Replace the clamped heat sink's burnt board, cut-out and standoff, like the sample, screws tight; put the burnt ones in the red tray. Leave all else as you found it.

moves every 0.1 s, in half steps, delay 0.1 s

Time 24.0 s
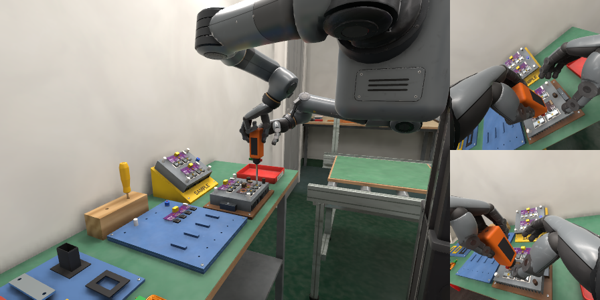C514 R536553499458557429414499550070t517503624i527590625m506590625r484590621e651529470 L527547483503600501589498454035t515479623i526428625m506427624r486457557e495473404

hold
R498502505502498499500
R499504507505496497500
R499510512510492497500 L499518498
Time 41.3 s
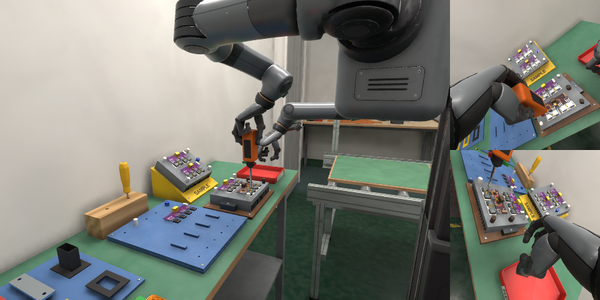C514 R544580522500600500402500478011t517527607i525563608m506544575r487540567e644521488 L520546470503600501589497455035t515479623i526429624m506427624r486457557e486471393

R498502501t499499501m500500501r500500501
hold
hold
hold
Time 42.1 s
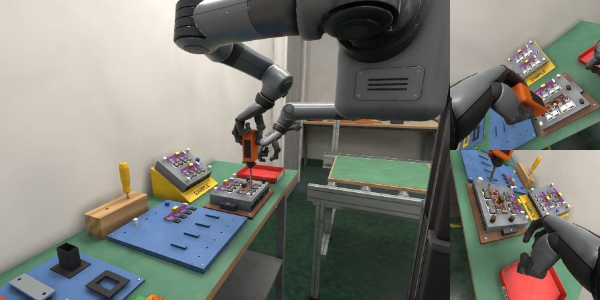C514 R544580522500600500402500478011t517528608i526566609m506544575r487540567e644521488 L520546470503600501589497455035t515479623i526429624m506427624r486457557e486471393

hold
hold
hold
hold
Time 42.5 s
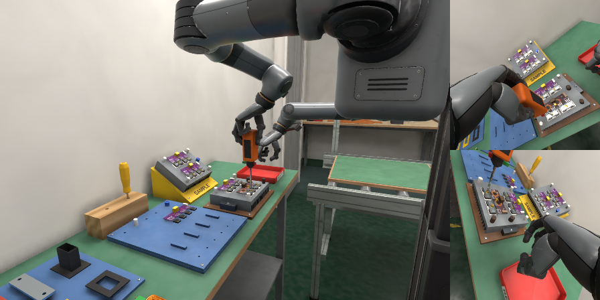C514 R544580522500600500402500478011t517528608i526566609m506544575r487540567e644521488 L520546470503600501589497455035t515479623i526429624m506427624r486457557e486471393

hold
hold
hold
hold
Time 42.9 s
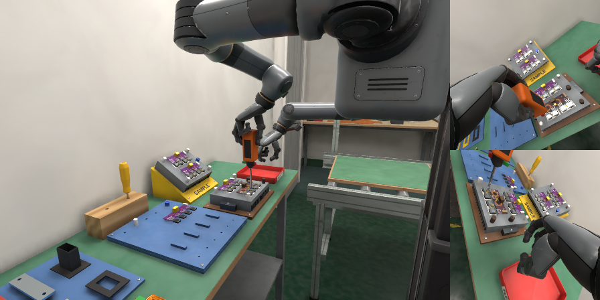C514 R544580522500600500402500478011t517528608i526566609m506544575r487540567e644521488 L520546470503600501589497455035t515479623i526429624m506427624r486457557e486471393

hold
hold
hold
hold
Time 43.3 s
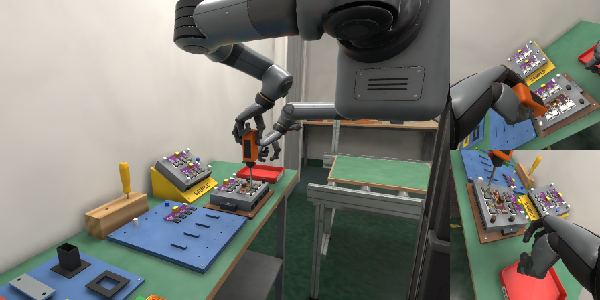C514 R544580522500600500402500478011t517528608i526566609m506544575r487540567e644521488 L520546470503600501589497455035t515479623i526429624m506427624r486457557e486471393

hold
hold
hold
hold
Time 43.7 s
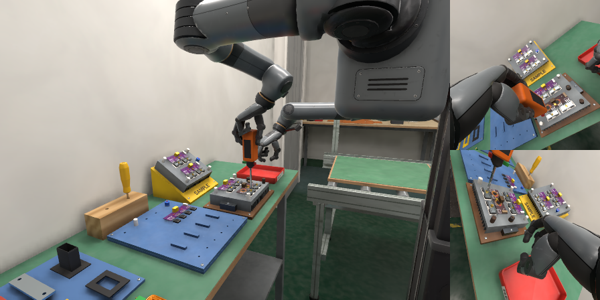C514 R544580522500600500402500478011t517528608i526566609m506544575r487540567e644521488 L520546470503600501589497455035t515479623i526429624m506427624r486457557e486471393

hold
hold
hold
hold
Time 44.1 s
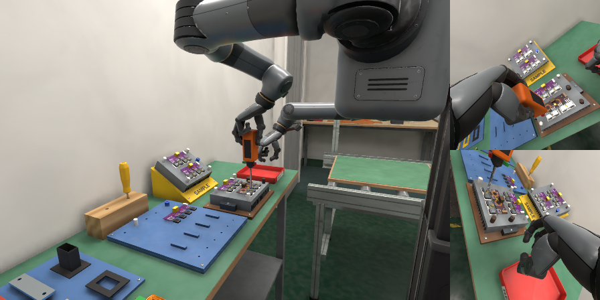C514 R544580522500600500402500478011t517528608i526566609m506544575r487540567e644521488 L520546470503600501589497455035t515479623i526429624m506427624r486457557e486471393

hold
hold
hold
hold
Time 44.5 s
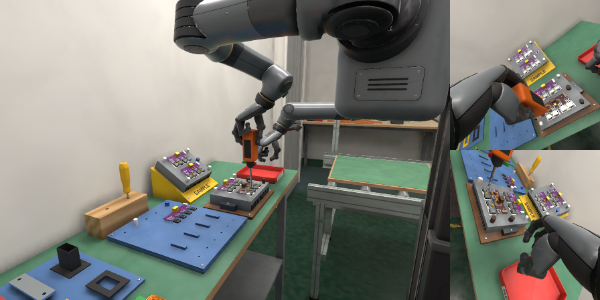C514 R544580522500600500402500478011t517528608i526566609m506544575r487540567e644521488 L520546470503600501589497455035t515479623i526429624m506427624r486457557e486471393

hold
hold
hold
L499508498
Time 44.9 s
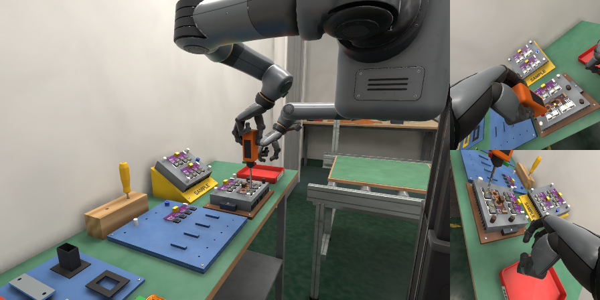C514 R544580522500600500402500478011t517528608i526566609m506544575r487540567e644521488 L520546470503600501589497455035t515479623i526429624m506427624r486457557e486471393

L499496498
L500490500
L500482500
L501478497
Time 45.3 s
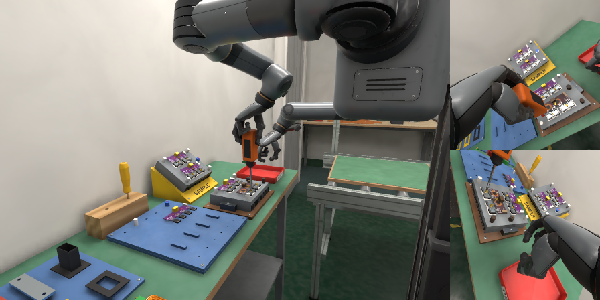C514 R544580522500600500402500478011t517528608i526566609m506544575r487540567e644521488 L520546470503600500589497455035t515479623i526429624m506427624r486457557e486470393

L500474496
R499500494500504500500 L492472489
R494500489500508500500 L482474478
R490500478500512500500 L468482456e474490451
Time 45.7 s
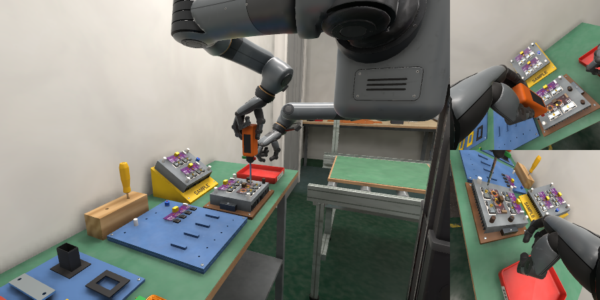C514 R544580522500600500402500479011t517528608i526566609m506544575r487540567e644521488 L519541469503600500589497455035t515479623i526429624m506427624r486457557e485468391

R486500465500518500500 L454488439
R481500451500526500500 L443492422
R479498443500532500500 L438492413
R477498440500534500500 L434492410
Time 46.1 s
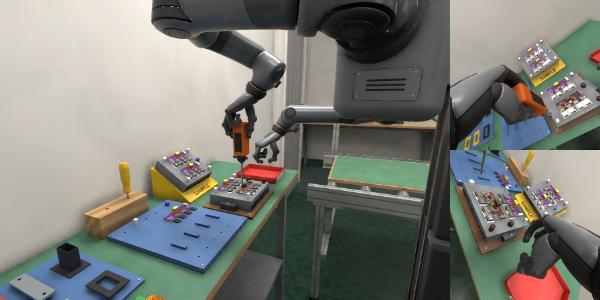C514 R541580515500600500400500493011t517528608i526566609m506544575r487540567e645524483 L509538457503600500589497455035t515479623i526429624m506427624r486457557e478465377

R476498438500536500500 L432492411
R476500438500536500500 L432492411
R474500439500536500500 L434492410
R475500441500536500500 L434492410
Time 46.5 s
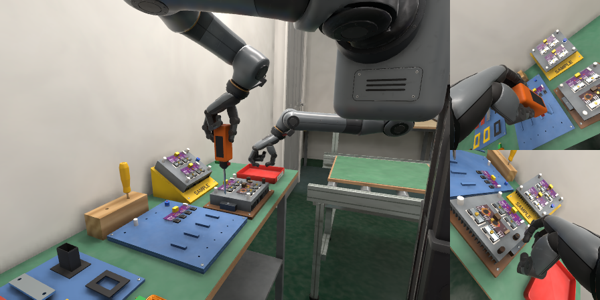C514 R535580502500600499402500519011t517528608i526566609m506544575r487540567e644533471 L495537438503600500589497455035t515479623i526429624m506427624r486457557e475460352

R477504444502536499500 L432492411
R481514456502536499500 L433492413
R487524466500534500500 L433492413
R490528478500528500500 L433492413
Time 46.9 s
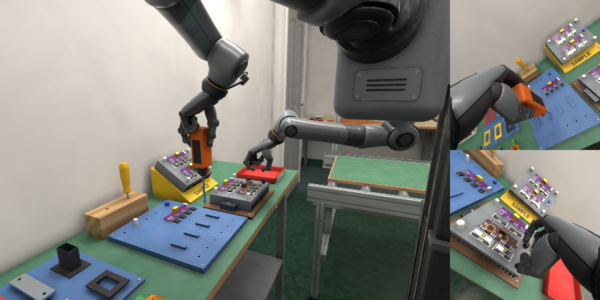C514 R530582491500600500411500545011t517528608i526566609m506544575r487540567e637541455 L480535419503600500589497455035t515479623i526429624m506427624r486457557e481456326

R496530488500522500500 L433490413
R499524494500516500500 L432490411
R501516497500510500500 L433492413
L433492413
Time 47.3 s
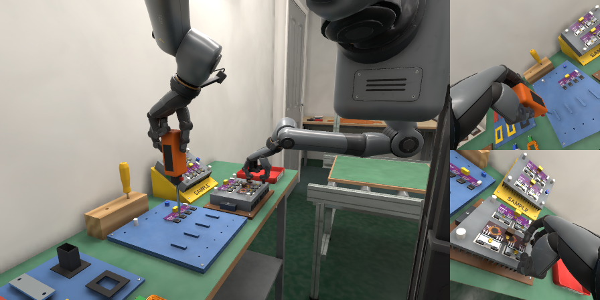C514 R529588487500600499420501560011t517528608i526566609m506544575r487540567e634544446 L465534400503600500589497455035t515479623i526429624m506427624r486457557e494453306

L433490413
L434492415
L438492417
L445492427
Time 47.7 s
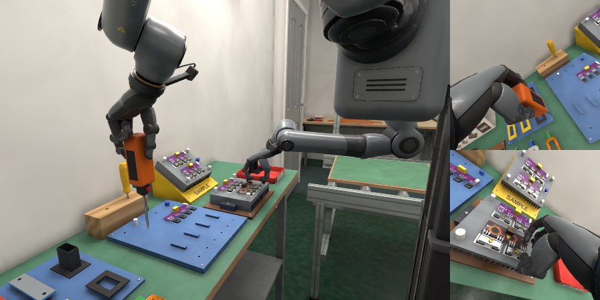C514 R529588487500600499421500562011t517528608i526566609m506544575r487540567e633544445 L451533382503600500589497455035t515479623i526429624m506427624r486457557e506451296

L456494442
L470496461
L484496479
R501502502 L494496492
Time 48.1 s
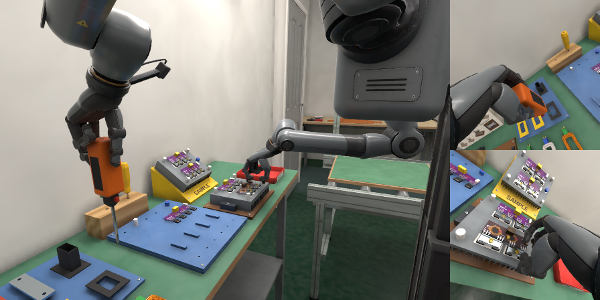C514 R529588487500600500421500561011t517528608i526566609m506544575r487540567e633544445 L441532369503600500589497455035t515479623i526429624m506427624r486457557e512450293

hold
hold
hold
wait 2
R502498499
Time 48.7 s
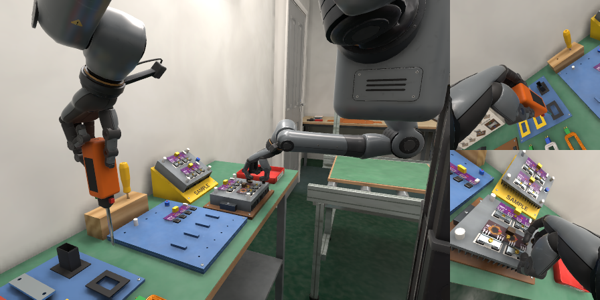C514 R529589487500600500421500561011t517528608i526566609m506544575r487540567e633544445 L440532368503600500589497455035t515479623i526429624m506427624r486457557e512450292

hold
L501496502
hold
L501498502
R503500501
R504508500
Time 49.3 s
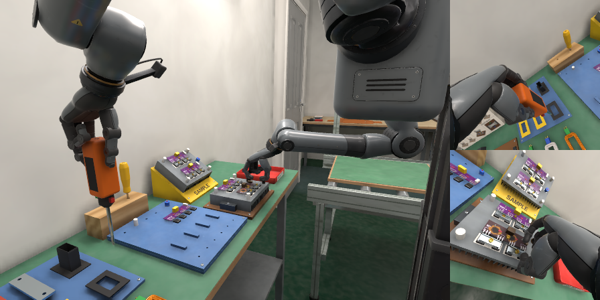C514 R529588487500600499421500561011t517528608i526566609m506544575r487540567e633544445 L440531368503600500589497455035t515479623i526429624m506427624r486457557e512450293

R504518498502502499500
R504524498
R502522499
R500514500
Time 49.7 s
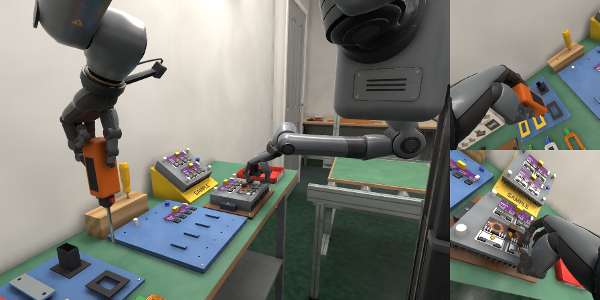C514 R530592487501600500422500562011t517528608i526566609m506544575r487540567e634544444 L440532368503600500589497455035t515479623i526429624m506427624r486457557e512450293

hold
hold
hold
Rt501505500i500495500
hold
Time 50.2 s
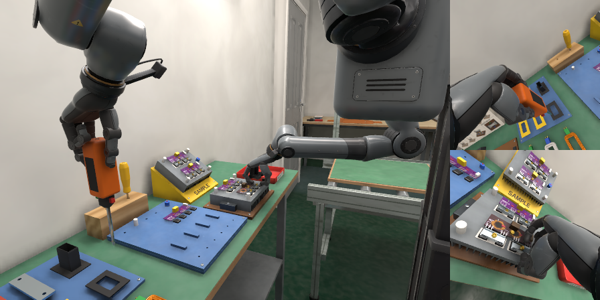C514 R530593487501600500422500562011t517528608i526565609m506544575r487540567e633544444 L440532368503600500589497455035t515479623i526429624m506427624r486457557e512450293

Rt500504500i499495500
Ri500495500
Ri500495500
Rt500502500i499495500
